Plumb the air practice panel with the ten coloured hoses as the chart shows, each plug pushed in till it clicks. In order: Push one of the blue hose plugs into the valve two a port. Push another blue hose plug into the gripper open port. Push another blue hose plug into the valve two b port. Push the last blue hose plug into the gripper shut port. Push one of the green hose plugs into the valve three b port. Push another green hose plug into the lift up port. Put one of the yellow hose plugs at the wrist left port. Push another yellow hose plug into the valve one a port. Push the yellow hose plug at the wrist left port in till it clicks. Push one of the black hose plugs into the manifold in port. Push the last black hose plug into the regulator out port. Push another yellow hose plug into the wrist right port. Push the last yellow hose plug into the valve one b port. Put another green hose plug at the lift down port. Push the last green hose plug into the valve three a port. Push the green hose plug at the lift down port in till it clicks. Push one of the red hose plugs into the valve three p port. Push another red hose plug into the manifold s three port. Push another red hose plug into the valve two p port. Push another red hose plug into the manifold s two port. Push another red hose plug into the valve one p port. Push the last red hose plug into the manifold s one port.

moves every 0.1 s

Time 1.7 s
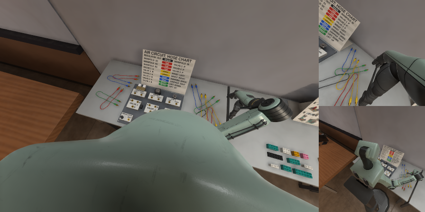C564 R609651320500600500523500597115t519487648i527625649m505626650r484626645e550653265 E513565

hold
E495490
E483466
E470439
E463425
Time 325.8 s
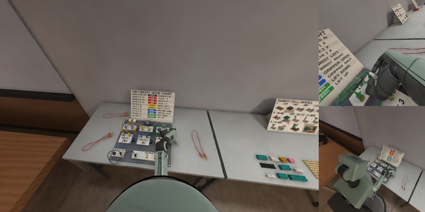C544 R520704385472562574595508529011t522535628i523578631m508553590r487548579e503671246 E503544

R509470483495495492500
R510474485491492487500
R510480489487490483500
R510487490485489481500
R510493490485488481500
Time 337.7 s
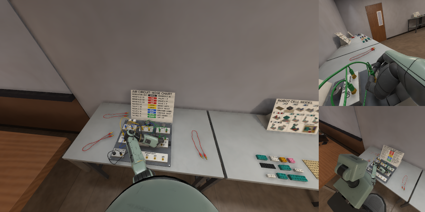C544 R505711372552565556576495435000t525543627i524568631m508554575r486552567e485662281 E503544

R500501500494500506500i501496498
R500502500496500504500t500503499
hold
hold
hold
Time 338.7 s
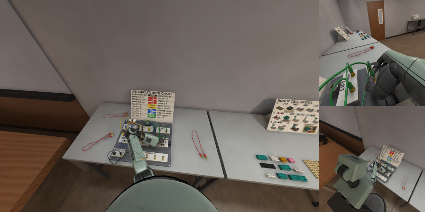C544 R504712371548571552576495435001t525541628i524569631m508554575r487552567e486662282 E503544

R499503500t501517491i504484490
R499505499t501517491i503483490
R499507499t501518491i504482490m500500499r500500499
R499508499
R499509499
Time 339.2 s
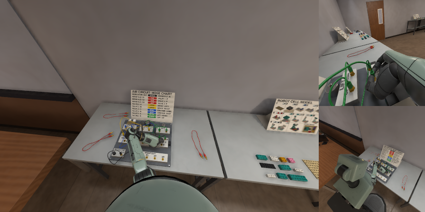C544 R504713372548571552576496435000t525542627i524568630m508554576r487551568e485661282 E503544

R499510500
R500510500
hold
hold
hold
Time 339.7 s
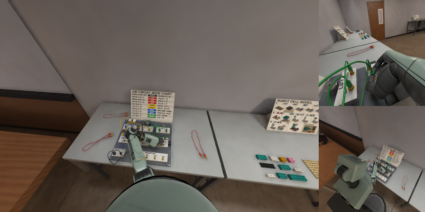C544 R504714372548572551576495436000t525542627i524568630m508554576r486551568e485661284 E503544

hold
hold
R499505499t499510496i502489495
R499502499t500501500i500499500
Rt500499500i500501500
R500501500
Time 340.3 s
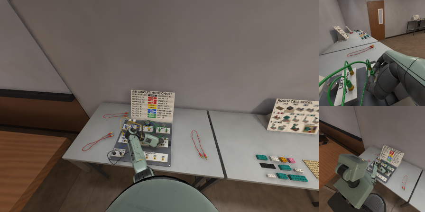C544 R504713371548572551576495435002t525541628i524570631m508554576r486551568e485661282 E503544

R500497500501502503500t500499499
R499493500500503506500i500500499
R499493501500502504500t500496499i499504499
Rt500496500
hold
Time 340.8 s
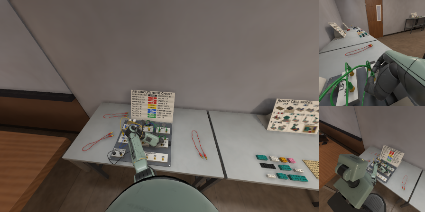C544 R504711371545574550575500433007t525537627i524573630m508554576r487551568e486661282 E503544

Rt497500502i500499501m499498514r500497512
Rt497503502i500496501
Rt497504501
Rt499504500i501495500m500501503
Rt500504500i500499500
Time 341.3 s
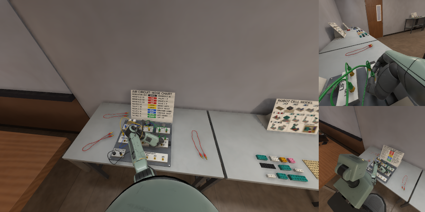C544 R504712371545574550575499433002t522540629i524570631m508552589r487548579e486661282 E503544

hold
Rt501502498i501496497
Rt501509495i502488494m500500497r500501497
Rt502515491i504482489m500500496r500500496
Rt502517491i504482489
Rt502518491i504481489m500500496r500500497
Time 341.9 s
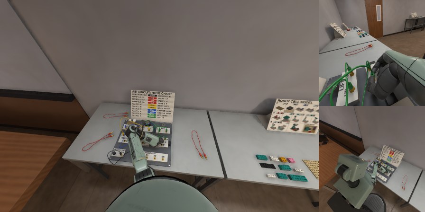C544 R504712371545574550575499433000t522542628i524569630m508552586r487548576e486661282 E503544

Rm500500496r500500497
Rm500500496r500500497
R500500500500500501500m500500496r500501497
Rm500500496r500501497
hold
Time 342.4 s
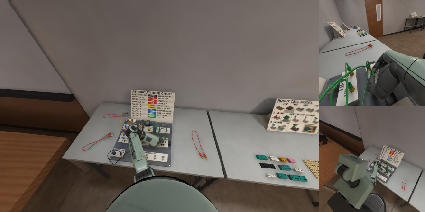C544 R504712371545574550574500433000t522542628i524569631m508553580r487549571e486661282 E503544

Rt503518490m500500497r500501497
hold
Rm500501498r500501498
hold
R500499500m500501499r500501499
R500498500
R500500500
R500502500
R500505500
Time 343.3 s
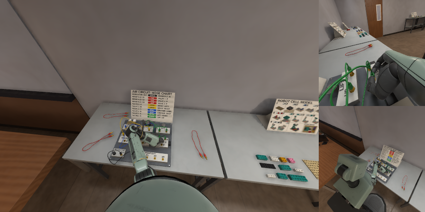C544 R504712371545574550574500433001t522542628i524569631m508554576r486551568e486662283 E503544

R500507500
R500509500
R500510501
hold
hold
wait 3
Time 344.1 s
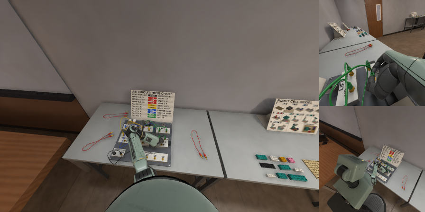C544 R504712372545574550574500433001t524542628i525569631m508554576r486551568e486661284 E503544

R500506501t501509496i502490495
R500504501t499500500i500499500
R500502501t500499500i500501500
R500501500
R499500499t500499500i500501500
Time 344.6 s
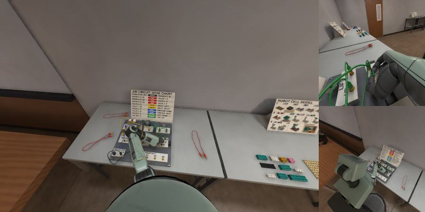C544 R504712371544574550575500433003t524540628i525571631m508554576r486551568e486661282 E503544

R499498498t500498500
R498491497500499500500t500494502i499505500m500500501r500500501
R497483496500497500500t499493501i498508499m500499506r500498506
R501476497500492500500t499496500i499506499m500500507r500499506
R508474499500486499500t499499500m500500507r500499506
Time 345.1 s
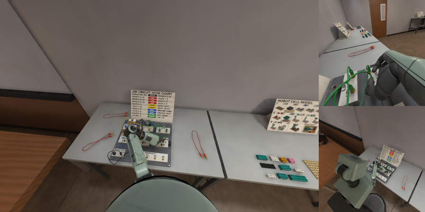C544 R504704370539575553580500441012t523534628i523578630m508553582r486550573e488664278 E503544

R514476502500481499500t499501500m500500507r500499506
R517479504501477500500m500499506r500499505
R519484505501474500500m500499505r500499504
R520488505501473499500
R520489506501473499500
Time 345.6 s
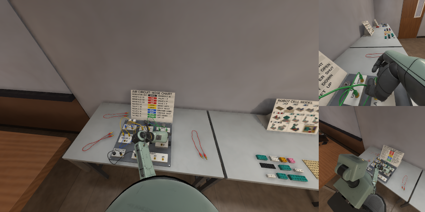C544 R512694373511575565599500483011t522535629i524578630m508552589r487548579e498670259 E503544

R520490506501473500500r500500501
R519493506501474500500
R518496506501476499500
R516501506502480499500
R514507506502483500500
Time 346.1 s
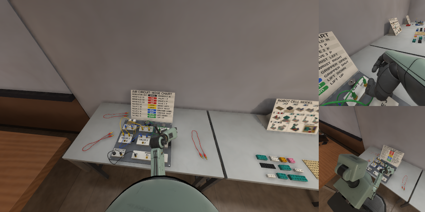C544 R520692376482575564596500528011t522535629i524578630m508552589r487549580e503671245 E503544

R509517509501488500500
R504524512501492500500
R500524512
R498521510
R497515508
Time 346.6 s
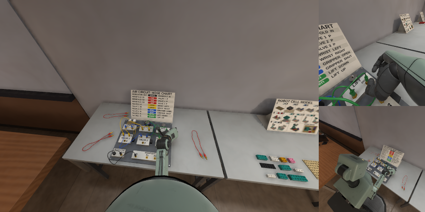C544 R521704382475574562593500537011t522535629i524578630m508552590r487549580e503671246 E503544

R498510505
hold
hold
hold
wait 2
R499505504
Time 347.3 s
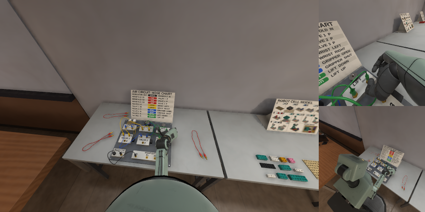C544 R520705383475574562593500537011t522535629i524578630m508552589r487549580e503671247 E503544

R499509507
R498510508
R498510507
R497507508
R496504509t501501500i500499500
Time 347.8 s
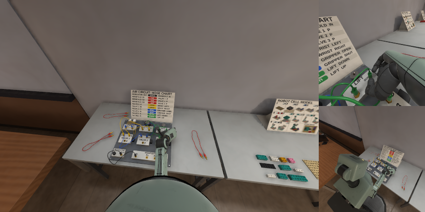C544 R520710386475574562593500537011t522535629i524578630m508552590r487549580e503671251 E503544

R497502506t500505500i500496501
hold
R499499500i500495500
R499499499i500495500
Ri501495500
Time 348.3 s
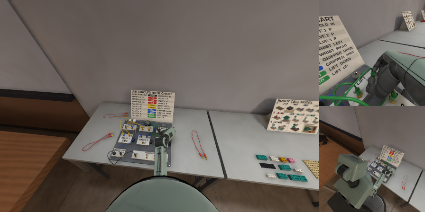C544 R518710389475574562593500537004t522540629i524572631m508552589r487549580e503671253 E503544

Rt500501500i500495500
Rt500503500i500499500
Rt501503498i501497498m500500499r500500499
Rt502510495i502490494m500500497r500500497
Rt502516491i503483490m500500496r500500496
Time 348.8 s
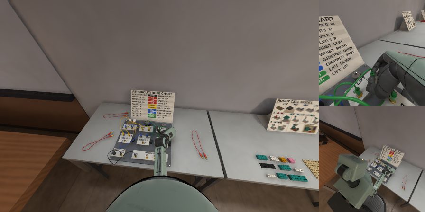C544 R518711388475574562593500537001t522541629i524570631m508552589r487549579e503671252 E503544

Rt502517491i503483490m500500496
R499500500t502518491i502481489m500500496r500500497
Rm500500496r500500497
R501502500t504518491m500500496r500500497
R501505500m500500496r500501497
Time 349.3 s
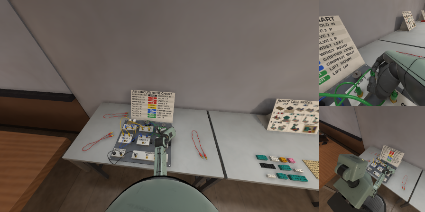C544 R518711389475574563593500537000t521542628i526568631m508552582r487549574e503671253 E503544

R501507499m500500496r500501497
R501509499499500500500
R501510499m500501497r500501497
R501510499
hold
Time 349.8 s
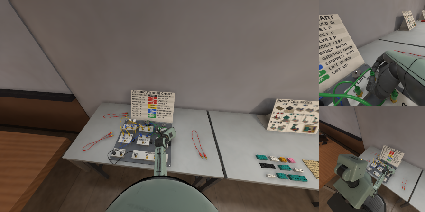C544 R518712389475574563593500537000t522542628i526568630m508553577r487550570e504671253 E503544

R500508499m500501499r500501498
hold
hold
hold
R500504499t502511495i501489494
R500503499t500502499i500498499
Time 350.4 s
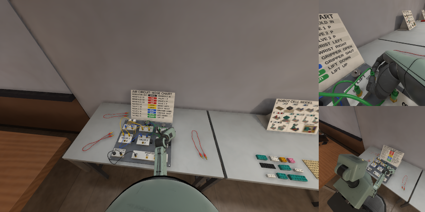C544 R518713389475574562593500537000t522542628i526568630m508554576r486551567e503671253 E503544

R500502499t500499500i500501500
R500501499
R500500498t500499500
R501499497t500499500i500501500
R503492494t500496500i500503500
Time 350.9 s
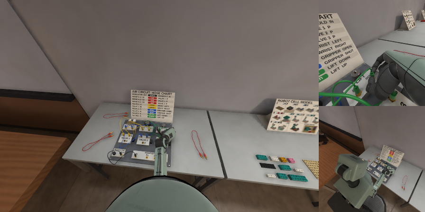C544 R519712388475575562593500537004t522539628i526571631m508554576r486551567e503671252 E503544

R505483489t500492502i499509499m500499506r500498505
R509473485498500499500t500493501i498508499m500498509r500499506
R514468483495499497500t500497501i498505500m500498509r500499506
R524466481489499494500t500502499i498500500m500500507r500499507
R533467478484499492500m500500505r500499506
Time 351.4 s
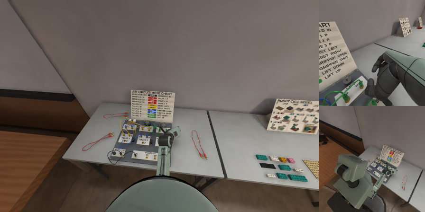C544 R528696378480583553592498538012t522534629i524578630m508552587r487549576e504671249 E503544

R540474476480498490500t500502500r500499505
R544483475476498488500m500500502
R546490474475499487500
R547495474475499487500
R547498473475498487500
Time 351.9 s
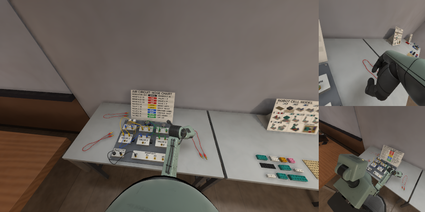C544 R553690361499599512590496542010t522536629i523577630m508552589r487548579e508670260 E503544

R547500473476498487500
R546504474477499487500
R544510475478499488500
R538517478481499489500
R531523481485499491500
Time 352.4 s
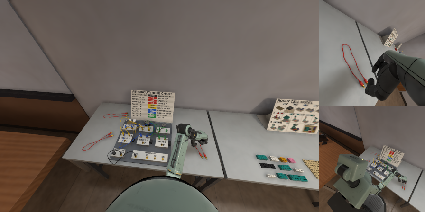C544 R577696346519595474588495547010t522536629i523577630m508552589r487548579e512668266 E503544

R523527486490499494500
R515528491494500496500
R508526495
R504522498
R501516499
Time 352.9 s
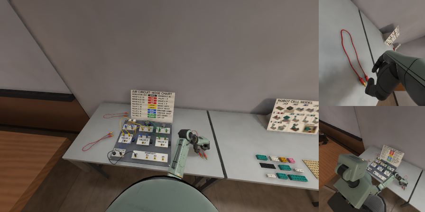C544 R583709342523591466588495547010t522536629i523577630m508552589r487548579e512668265 E503544

R500510500
R500505500
hold
hold
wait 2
R502507496500499500500
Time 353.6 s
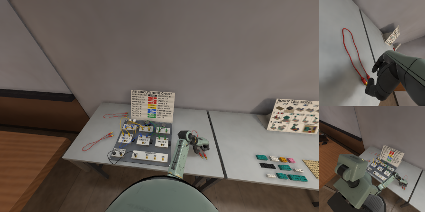C544 R583711342524591467588494548010t522536629i523577630m508552589r487548579e512668264 E503544

R504514492
R505518490500499500500
R504519491500499500500
R502518494
R501515497
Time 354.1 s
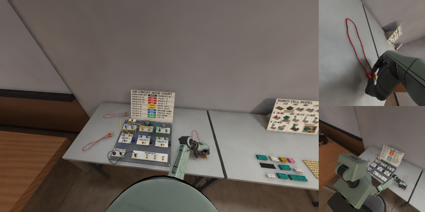C544 R585721338524591467587495549010t522536629i523577630m508552589r487548579e511669260 E503544

R501511499
R500508500
R500504500
hold
hold
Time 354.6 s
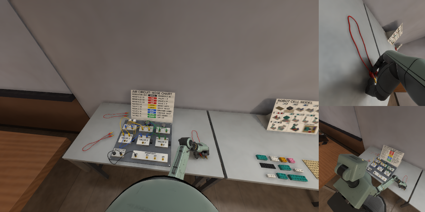C544 R585724338524591467587494549010t522536629i523577630m508552589r487548579e511669260 E503544

Ri500499500
Rt501504500i501495500
hold
Ri500495500
Ri500495500
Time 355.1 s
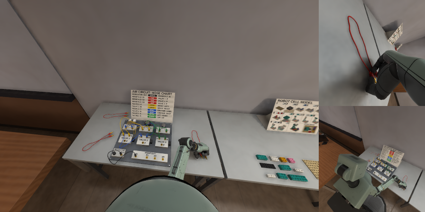C544 R585724338524591467587494549004t522539628i524573630m508552589r487548579e511669260 E503544

Rt500501500
Rt500501500i501495500
Rt500499500i500500501
Rt500506497i501494497m500500499r500500499
Rt501514494i502487493m500500496r500500496
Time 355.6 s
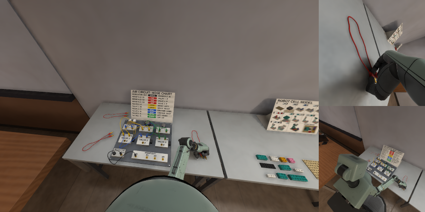C544 R585724338524591467587494549001t522541628i524569630m508552589r487548579e511669260 E503544

R499503500t503520490i504482489
R500504500t502517492i503484492m500500496r500500496
R500505499t503519490i504482490m500500496r500500497
R499506499m500500496r500500497
Rm500500496r500501497
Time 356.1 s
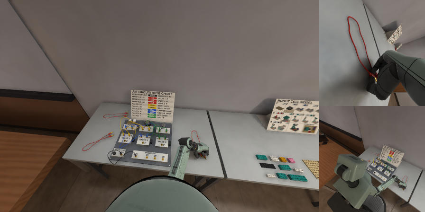C544 R585724338525591468587494549000t521541628i525568630m508552583r487549573e511669260 E503544

R499502499m500500496r500501497
R499497499
R500491499t504520490m500500497r500501497
R500485500t503519491i503483490m500501497r500501497
R500483500t503515493i503487493m500501497r500501497
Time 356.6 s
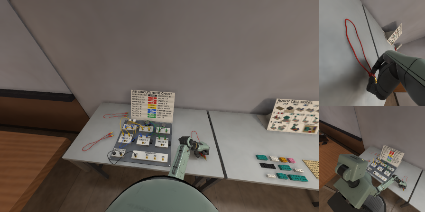C544 R585719338524591467587495549000t521542629i526568631m508553577r487550568e511669260 E503544

R500484500t502510495i502490495r500501498
R500491500t502508496m500501498r500502499
Rm500501499
R500500500m500501500
hold
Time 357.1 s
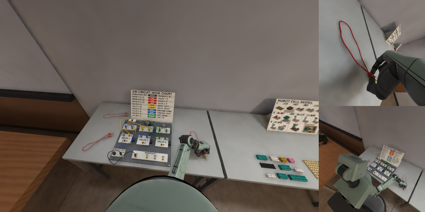C544 R585716338524591467587495549000t521542628i526568631m508554575r487552567e511669260 E503544

hold
hold
R498491503
R493482506
R484480513
R474481521
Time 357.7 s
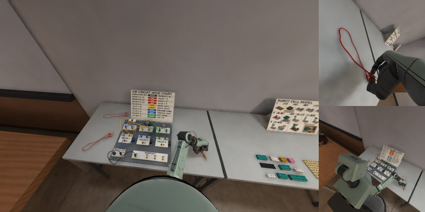C544 R580709342524591467587494549000t521542628i526568631m508554575r487552567e511669262 E503544

R466480528503502501500t502511495i501489494r500499500
R462479531507504502500t502513494i501487493
R462479530514507503500t503515492i502485491
R463481528520510504500t504517491i504483489
R467483524524511505500t504519490i504482488
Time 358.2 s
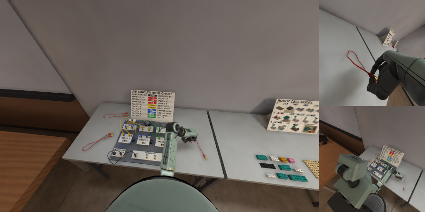C544 R561699357519597484592488538000t520542628i526568631m508554575r487552567e508668269 E503544

R472485521525512505500i503481487
R475487519524512505500t504519489
R475488518524511505500t504517491i503482489
R474489515524511505500t504518490i503482488
R473491512524512505500t504519490i503481487
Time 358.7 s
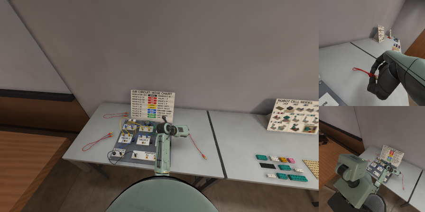C544 R544691371512594532599486506000t520543628i526568632m508554575r487552567e504669265 E503544

R472494507524512505500t504517491i502483488
R470498501524511505500t504518490i502481487
R470502494523510504500t505519490
R470505489521510504500
R471507486520509504500
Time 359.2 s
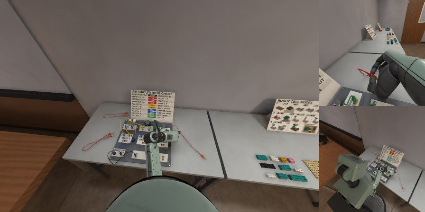C544 R529690371515576563598495483000t519543628i526568632m508554575r487552567e502671253 E503544

R471508485519508504500
R472510484516508504500
R472511484513507503500
R473514486510505502500
R476517487507503502500
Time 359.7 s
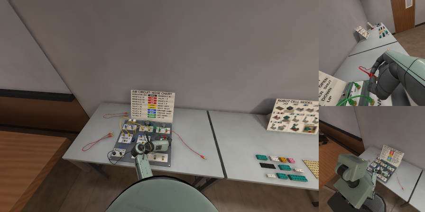C544 R512696362522555581595507469000t519543628i526568632m508554575r487552567e502671244 E503544

R484519492
R493520497501500501500
R498517499
R500512499t504515493i502484490
R500507500499500500500t504512494i502487491r500501500
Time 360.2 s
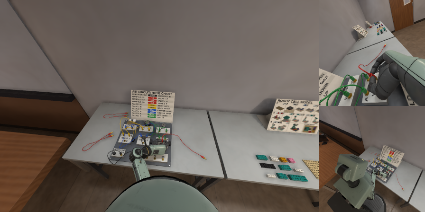C544 R509704360522553582595509469000t519543628i526568632m508554575r487552567e503671243 E503544

R500502500t503508497i501491494m500500499
hold
Rm500499500
Rm500500501
hold
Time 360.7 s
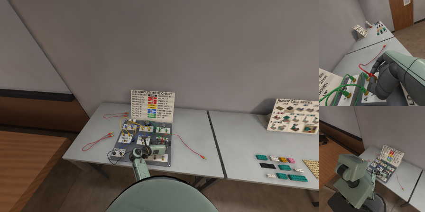C544 R509705360522553582595509469000t520542628i525568631m508554575r487552567e503671243 E503544

hold
R499503500502499503500
R499506499503497506500
R500506499502498505500t503509496i501489494r500499500
R500505499t503508496i501490494
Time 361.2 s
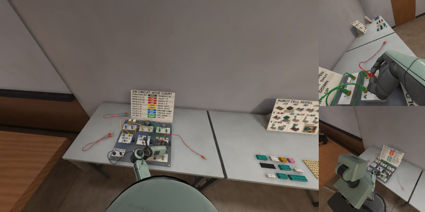C544 R509707360517552584595515472000t520542628i525568631m508554576r487552567e504671241 E503544

R500504500
R500504500t502509496
R500504500
R500504500
Rt501510495i502490494
